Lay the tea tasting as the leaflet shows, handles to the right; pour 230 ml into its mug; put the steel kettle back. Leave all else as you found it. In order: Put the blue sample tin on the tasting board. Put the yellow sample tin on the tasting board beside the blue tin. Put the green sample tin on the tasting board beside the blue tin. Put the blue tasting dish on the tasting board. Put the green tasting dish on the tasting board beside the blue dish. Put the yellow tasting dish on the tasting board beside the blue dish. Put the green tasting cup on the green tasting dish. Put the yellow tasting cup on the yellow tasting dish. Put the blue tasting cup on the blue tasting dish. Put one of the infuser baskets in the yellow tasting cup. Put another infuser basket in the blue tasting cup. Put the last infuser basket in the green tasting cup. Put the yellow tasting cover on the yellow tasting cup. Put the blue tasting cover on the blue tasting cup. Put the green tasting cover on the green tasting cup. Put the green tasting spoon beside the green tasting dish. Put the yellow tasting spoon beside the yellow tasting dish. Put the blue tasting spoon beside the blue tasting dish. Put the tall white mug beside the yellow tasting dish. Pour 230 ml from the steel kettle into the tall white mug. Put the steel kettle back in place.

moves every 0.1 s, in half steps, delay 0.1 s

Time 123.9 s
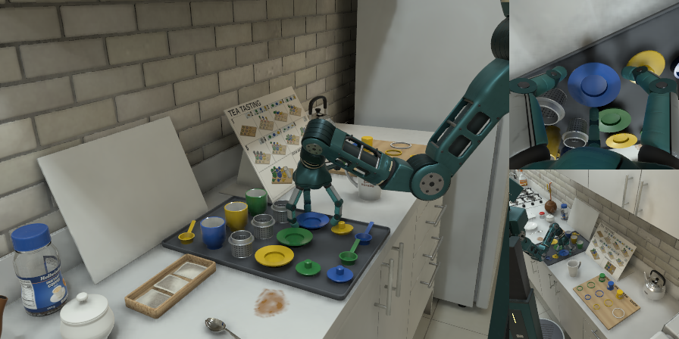C519 R527624515500600500510500400093t500445652i548527652m452527652e589592496

Rt500505500i496497500m504497500
Rt500505500
Rt500505500i496497500m504497500
Rt500505500i496497500m504497500
Rt500505500i496497500m504497500
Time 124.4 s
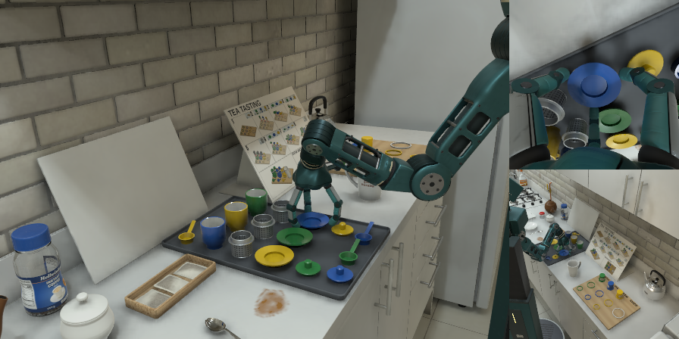C519 R527624515500600500510500400084t500450652i543525652m456525652e589592496

Rt500502500i497498500m503498500
Rt500505499i492496499m508495499
Rt500509498i487493498m513492498
Rt500510499i486492498m514492498
R500498500t500510499
R497482502501498502500
R494464506502498503500
R491440518504498507500
R490426535507498510500
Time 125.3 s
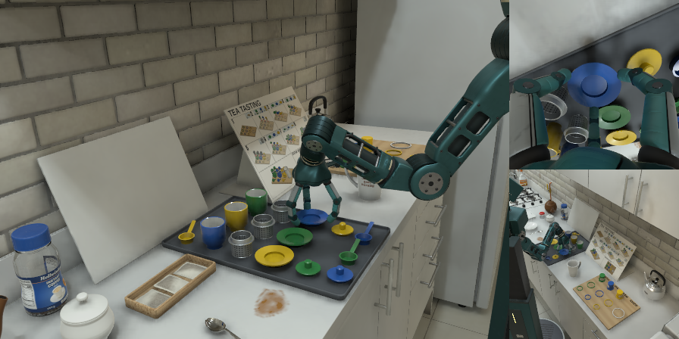C519 R526621516499600501511501401080t500452652i542524652m458524652e588592496

R502422561509502511500
R520432581511508509500
R535444592510514508500
R542454597509516506500
R547458596509518503500
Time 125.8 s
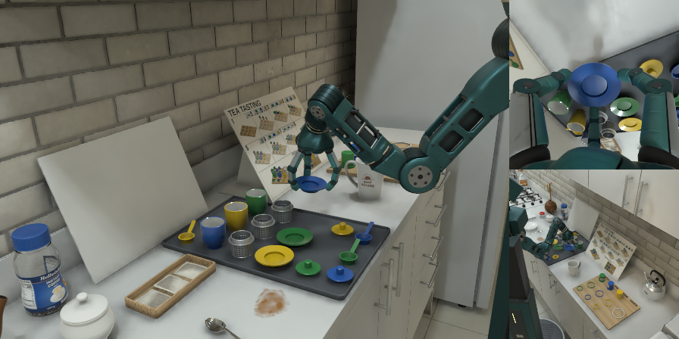C519 R529604532491599508506509401080t500452652i542524652m458524652e586590502

R548462595508520502500
R553466595507520500500
R557470594507522500500
R562472593506524498500
R563476592504524499500
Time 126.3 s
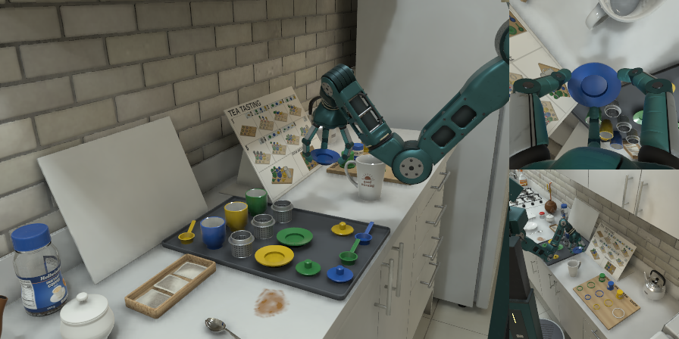C519 R542594557491598516488515402080t500452652i542524652m458524652e587589513

R568480592502526499500
R568486589502526499500
R571492590499526498500
R575496587497528499500
R576502586494528499500
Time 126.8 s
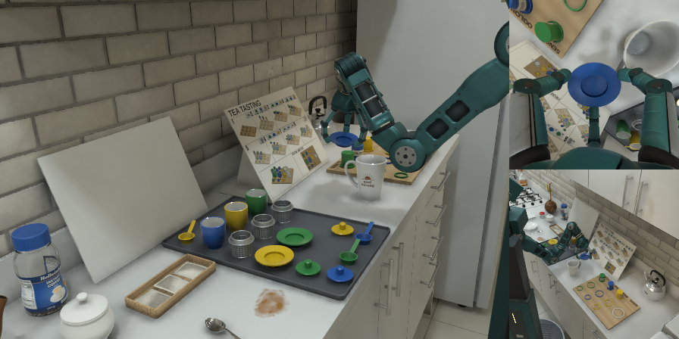C519 R560590580496598519467516407080t500452652i542524652m458524652e591586527

R578508585494530499500
R578516582491530501500
R580522581488530501500
R581530576484532501500
R580536574484532501500
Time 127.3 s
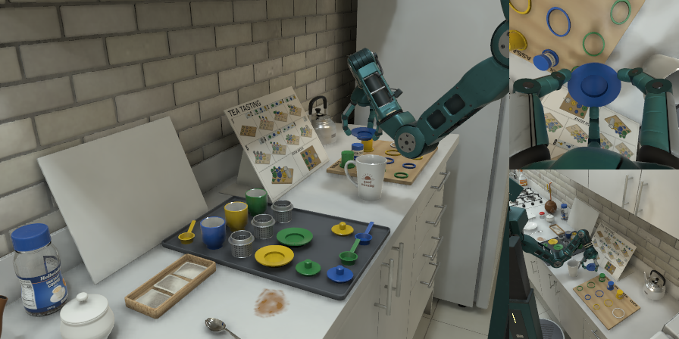C519 R581593601500599511444509418080t500452652i542524652m458524652e600582542

R578542575487528502500
R572544577489524502500
R557556568496518501500
R541570555499512498500
R522570533
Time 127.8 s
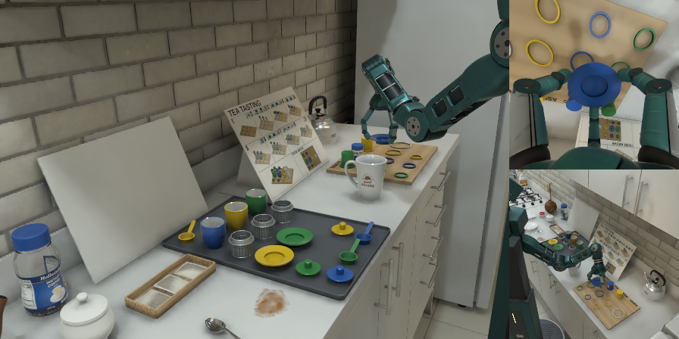C519 R600604620499600499426499433080t500452652i542524652m458524652e610576554

R508556516
R499534503503500501500
hold
hold
hold
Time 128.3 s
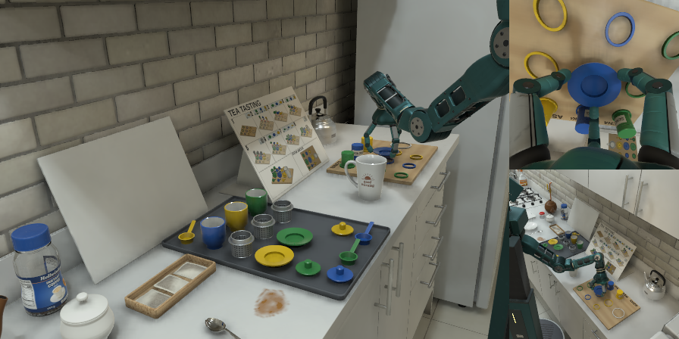C519 R603616624500600499424500435080t500452652i542524652m458524652e612578554

hold
R500502500
R500506500
R502508499
R501510497
R502510499
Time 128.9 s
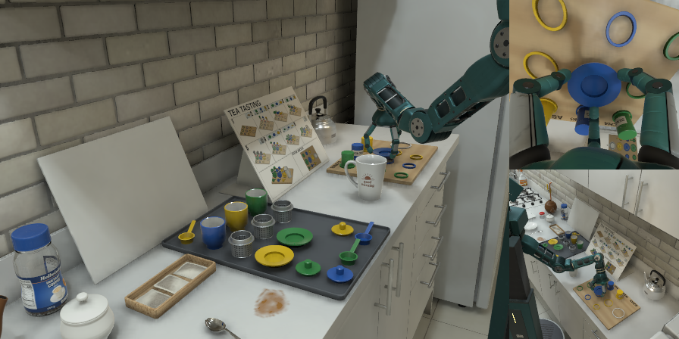C519 R603617624500600500424500435080t500452652i542524652m458524652e612578554

R500510500
R500508500
R500508500
R500510500
R500510500
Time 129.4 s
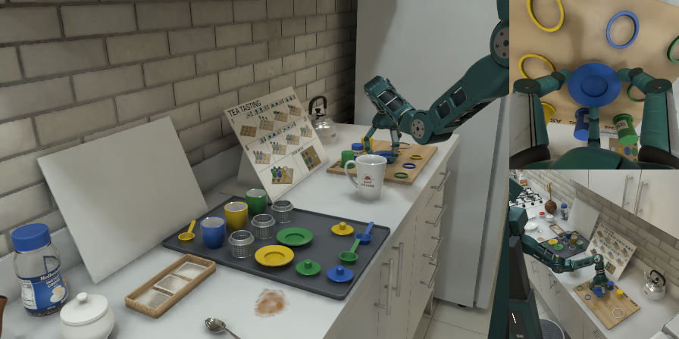C519 R603620624500600500424500435080t500452652i542524652m458524652e612579553

R499508498
hold
R500500500
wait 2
Rt500505499i493496499m508496499
Rt500501500i499500500m501500500
Rt500499500i501500500m499500500
Rt500498500i501501500m499501500
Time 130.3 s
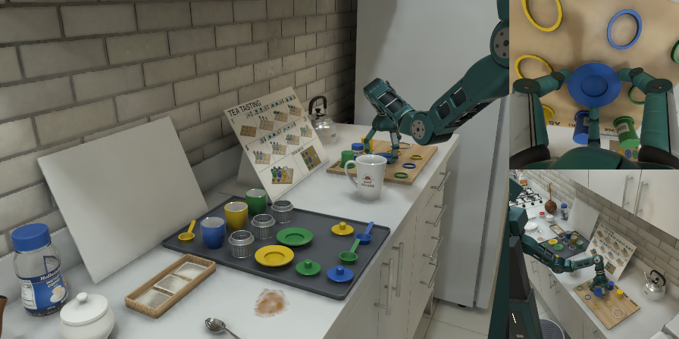C519 R603621624500600500424500435083t500451653i543525652m456525652e612579553

Rt500498500i502501500m498501500
Rt500497500i502501500m498501500
Rt500495500i504503500m496503500
Rm497502500
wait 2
R500490500
R500470500
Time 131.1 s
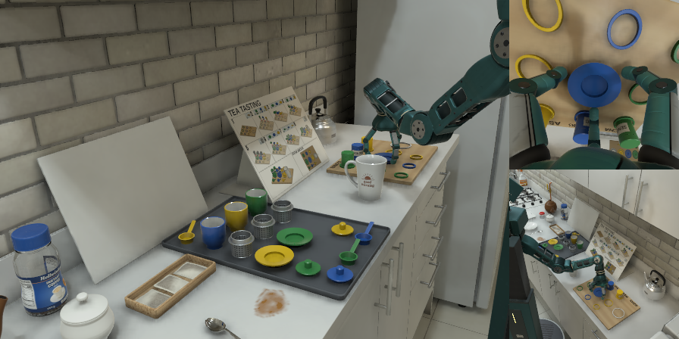C519 R603621624500600500424500435093t500445652i548528652m453527652e612579553

R494444492
R483424475500498500500
R469420453500494500500
R453436428500490500500
R438452417504484499500
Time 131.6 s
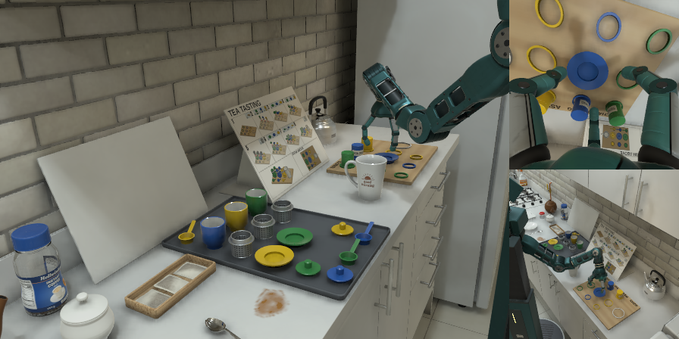C519 R600607620500600501425500434093t500445652i548528652m452527652e610578553

R423458417512476499500
R417460421519470500500
R415462422519468500500
R417468421516470499500
R419474417512472499500
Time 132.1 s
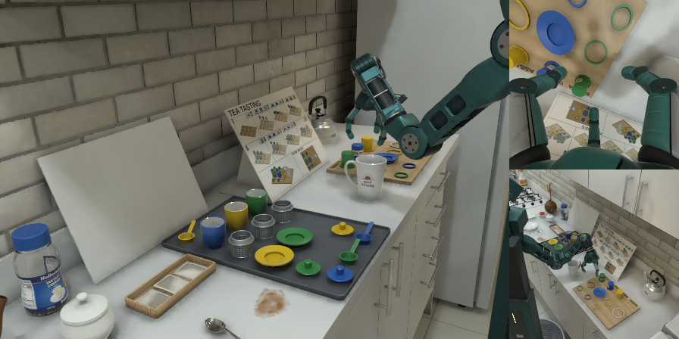C519 R581596600499599513441510420093t500445652i548528652m452527652e600584539

R419482414510472501500
R421488413507472500500
R421492413507472500500
R423498409504472502500
R425502408501474502500
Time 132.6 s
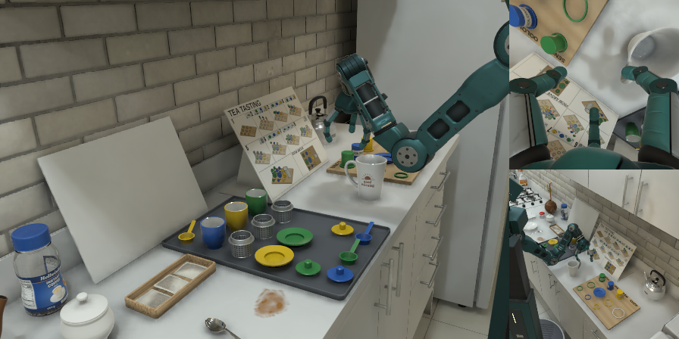C519 R560591579495597522462518409093t500445652i548528652m452527652e591587525

R427508407499476503500
R429512408498476501500
R433516405497476502500
R434520404494478502500
R438524402494478502500
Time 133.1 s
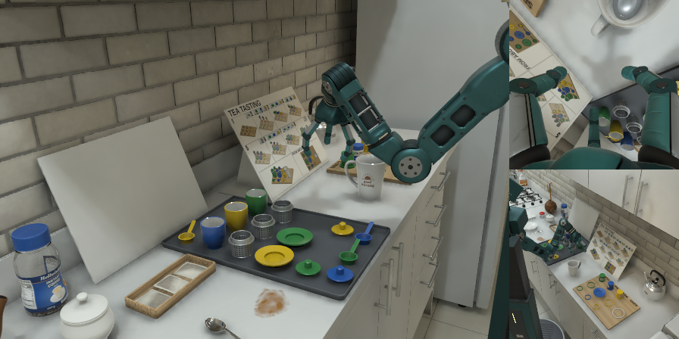C519 R540593555489597520483518403093t500445652i548528652m452527652e586588511

R440526403493480500500
R445530402493482500500
R448534400490482499500
R453538399489484498500
R455540400489486495500
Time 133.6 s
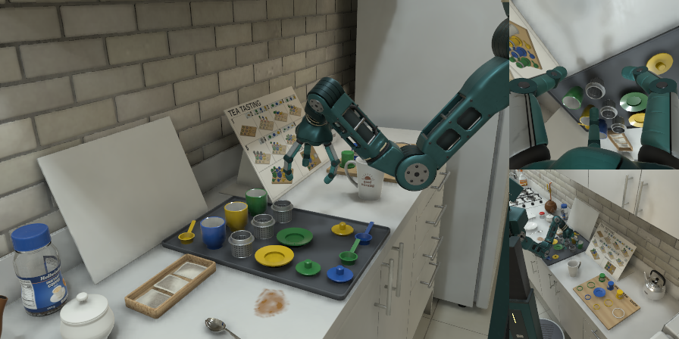C519 R525600530487598512500513401093t500445652i548528652m452527652e583588500

R459542398489488495500
R463544397491490494500
R468544401492492491500
R479540413491496489500
R494534437492500488500
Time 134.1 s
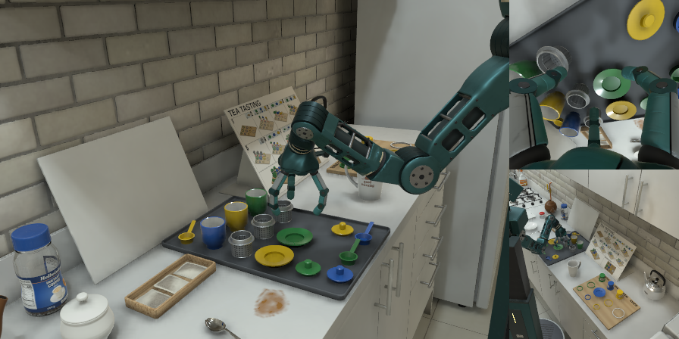C519 R515612504492600504511504401093t500445652i548528652m452527652e579585489

R505524463494504492500
R504512485497502495500
hold
R501500502
hold
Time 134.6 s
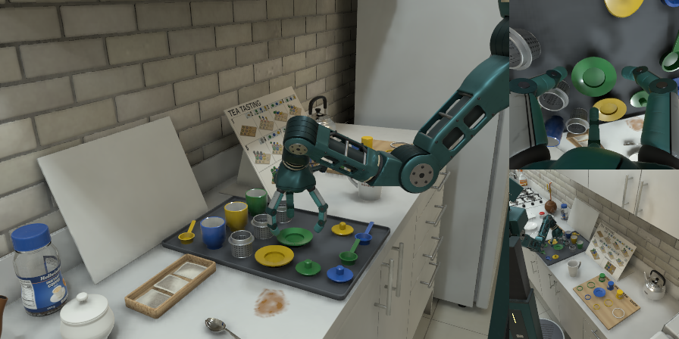C519 R514617494499600499510500401093t500445652i548528652m452527652e578583486

R500506500
R500516500500502500500
R500524500
R500528500
R498526501
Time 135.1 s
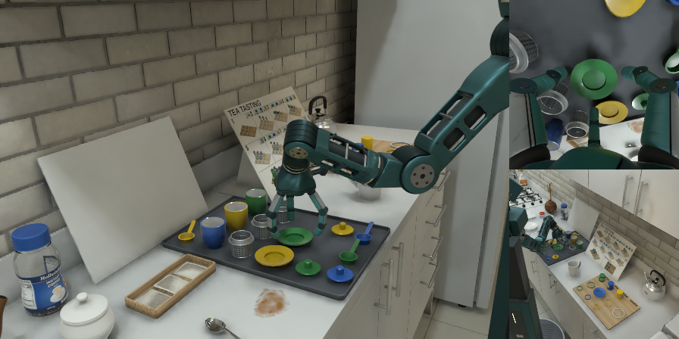C519 R514620494499600499509499400093t500445652i548528652m452527652e578584486

R500522500
R500514500
hold
R500502500
hold
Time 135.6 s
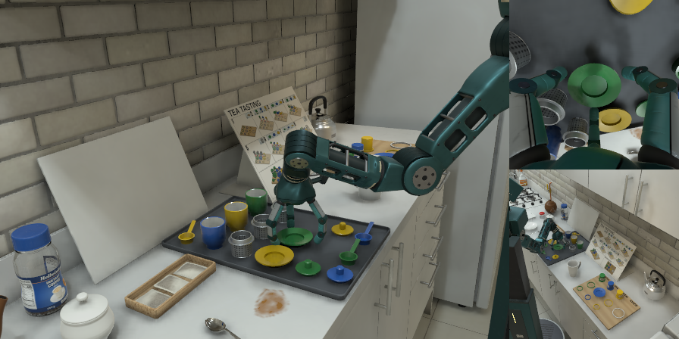C519 R514624494498600499509499400093t500445652i548528652m452527652e579585486

hold
Rt500505500i496497500m504497500
hold
Rt500505500i496497500
Rt500505500i496497500m504497500
Rt500505500i496497500m504498500
Rt500500499i499500500m501500500
Rt500503499i495497499m505497499
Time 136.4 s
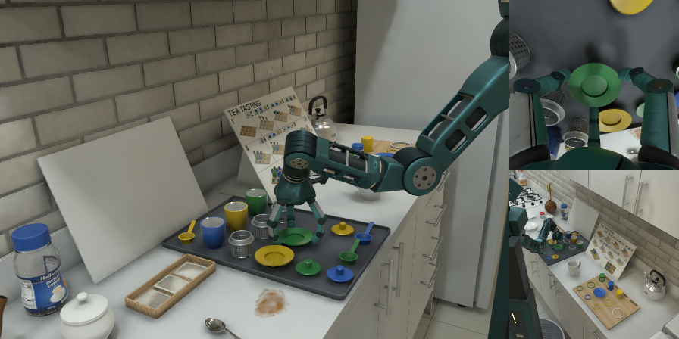C519 R514625494498600499509499400082t500451653i543525653m457525653e579585486

Rt500508499i490494499m510494499
Rt500511499i486492498m514492498
hold
R501492502
R503476505
R509460521501498502500
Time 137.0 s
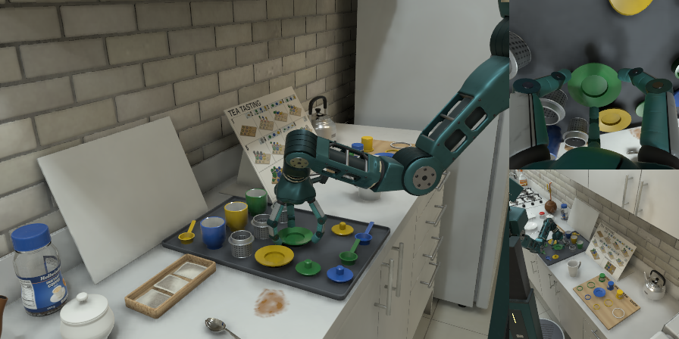C519 R514624494499600499509499400080t500452652i542524652m458524652e579585486

R520452549501494504500
R531450573503492505500
R537448588504494507500
R536446591506494506500
R539450592508496504500
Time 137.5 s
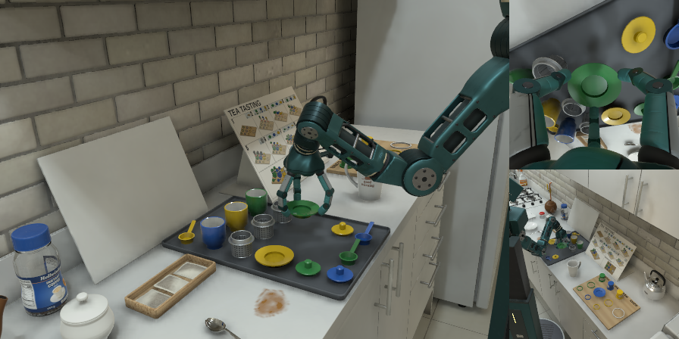C519 R521611510494600501514502401080t500452652i542524652m458524652e583588492

R542452589508498504500
R546456592507500503500
R549458592508500502500
R552464593507502500500
R553466592507504500500
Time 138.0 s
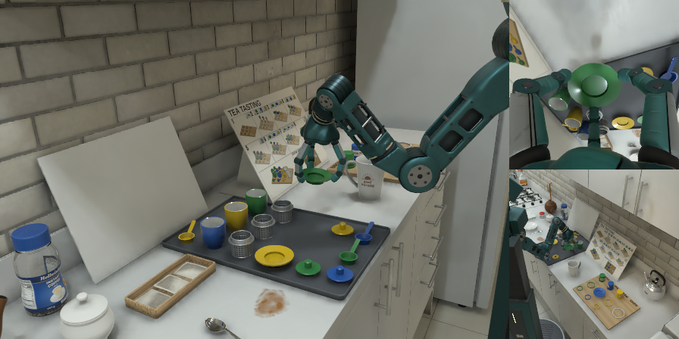C519 R533599534490599508515509402080t500453652i542524652m458524652e586590502

R555470591504506499500
R560474590503506498500
R561478589503508498500
R564482590503508498500
R567488587501508497500
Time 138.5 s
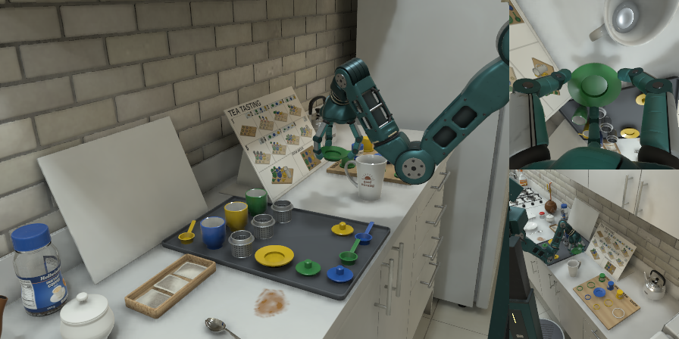C519 R548592557492599511510512401080t500453652i542524652m458524652e590590515

R570494588498508497500
R573498586495508496500
R576504582494508494500
R578512578491508494500
R578518578489506495500
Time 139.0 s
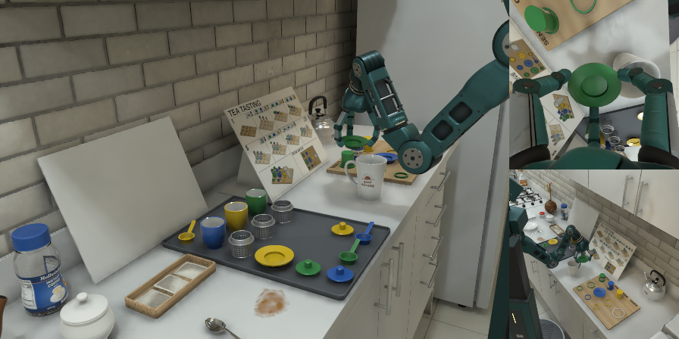C519 R567592578496600507504508400080t500453652i542524652m458524652e597589528

R580524577488506496500
R576532575491504497500
R567542576494502499500
R551556570
R535576553500498500500
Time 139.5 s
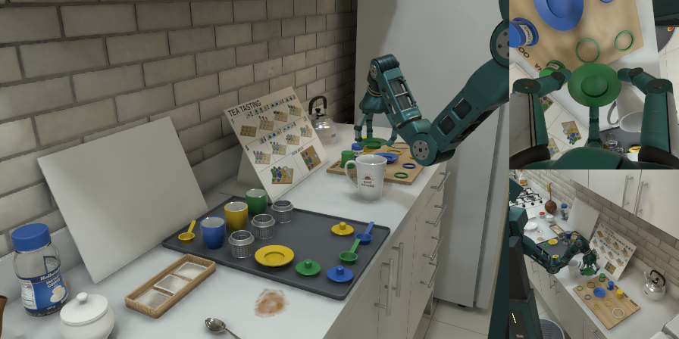C519 R586600598498600499500499400080t500453652i542524652m458524652e609588539

R520582530502498499500
R509570513
R502546503
hold
R499504498
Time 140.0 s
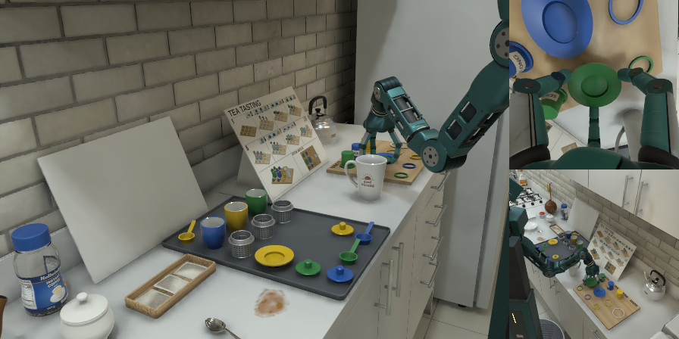C519 R590617604499600498501498400080t500453652i542524652m458524652e615592536

hold
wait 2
R500502500
R502506499
R502510499501500502500
R502512499
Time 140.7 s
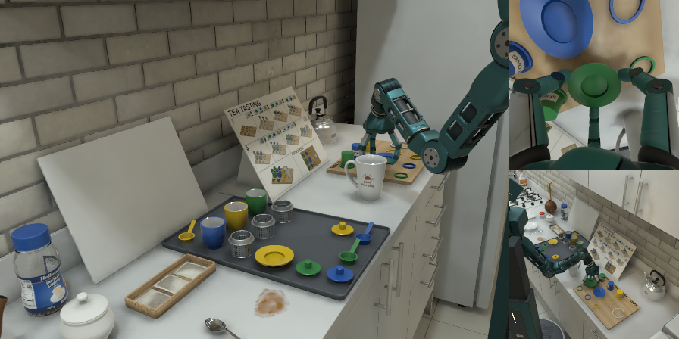C519 R590617604499600499501499400080t500453652i542524652m458524652e615593535

R500512500
R500510500
R500510500
R500512500
R500510500
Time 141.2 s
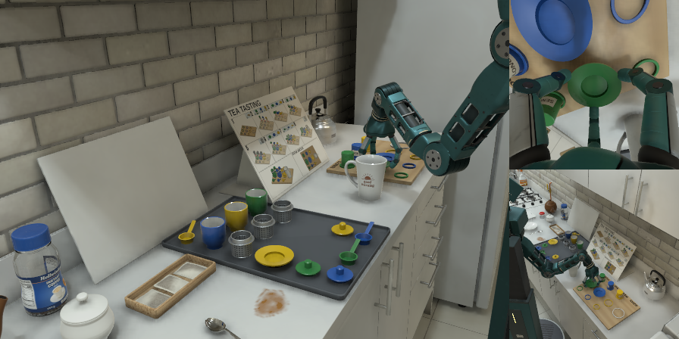C519 R590620604498600500501500400080t500453652i542524652m458524652e616594533

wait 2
Rt500508499i489494498m511494498
Rt500503500i496498500m504498500
Rt500499500i501500500m499500500
Rt500499500
Rt500498500i501501500m499501500
Rt500498500i502501500m498501500
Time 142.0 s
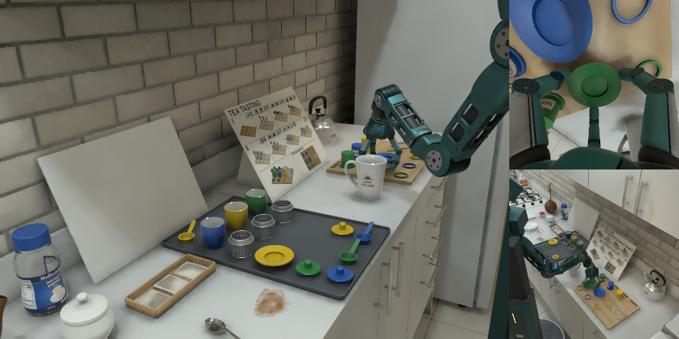C519 R590622604498600500501500400084t500450652i544525652m456525652e616594533

Rt500495500i505503500m496503500
Rt500495500
Ri503501500
hold
R500498500
R500480500
R499458498
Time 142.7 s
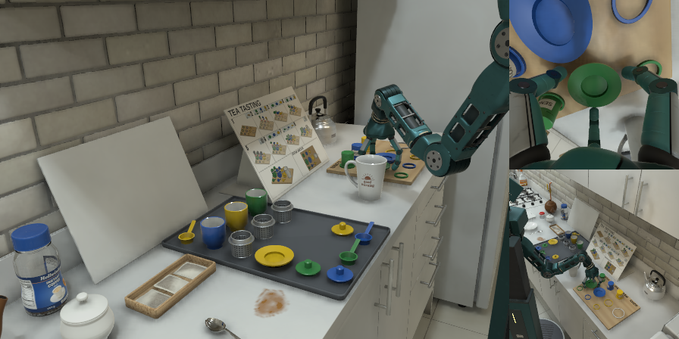C519 R590622604498600500501500400094t500445652i548528652m452528652e616594533

R493430490
R485410477500498500500
R469410453500496500500
R453426433499494498500
R439446415500492500500
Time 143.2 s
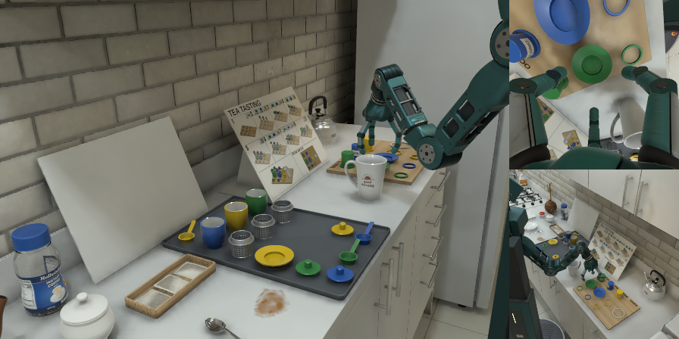C519 R587604599498600500502500400094t500445652i548528652m452528652e612590537

R429460410503488501500
R423468412507486503500
R419470417511484505500
R417474418511482505500
R418480415508480504500
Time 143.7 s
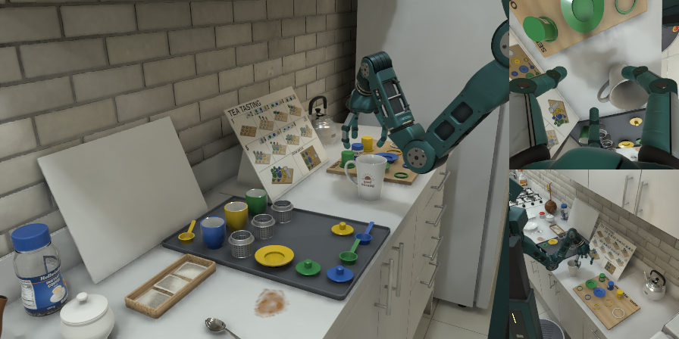C519 R569593578496600506513506401094t500445652i548528652m452528652e600590530

R423486412505482504500
R425490408505482504500
R428496406502482503500
R432502404499482503500
R435508402497484499500
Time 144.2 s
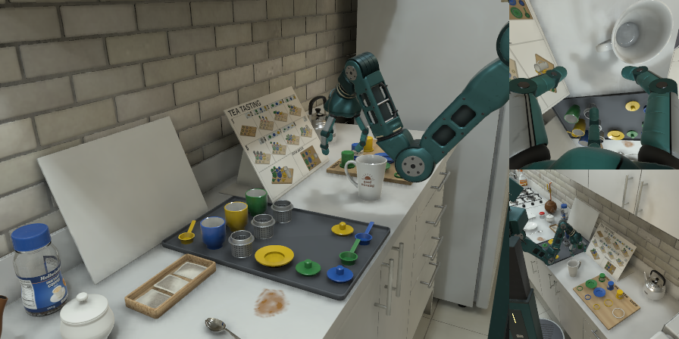C519 R548590556491599511529513405094t500445652i548528652m452528652e591590516

R437512400497484499500
R440516398494486499500
R444520398493486497500
R449524397492488496500
R453528397491490494500
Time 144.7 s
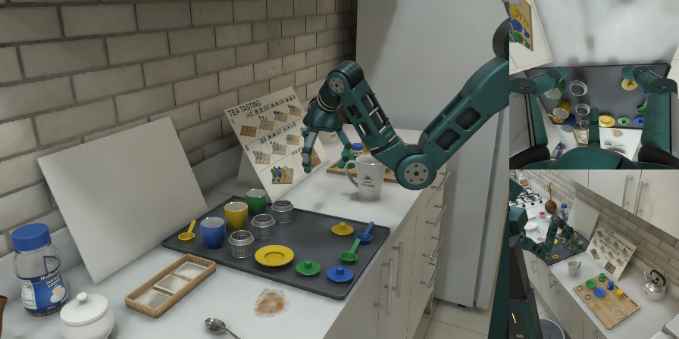C519 R532593530492599506541509409094t500445652i548528652m452528652e585589503

R458532396491492494500
R458536396492494491500
R456538397493496493500
R451540401497496495500
R446542404499494498500
